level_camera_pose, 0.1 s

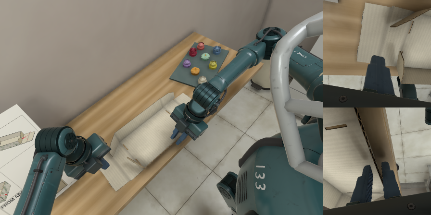R -5 629 326, -43 89 -15, 65 19 -74, 16. L -221 561 215, 14 98 12, 74 -19 65, 0. Base. Camera 1477, -7 80 59, 100 9 0
R499657331457589485565519426016 L445640304514598512574481565000 B500500500

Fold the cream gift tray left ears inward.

R500657332 L443640310510599510575486565000
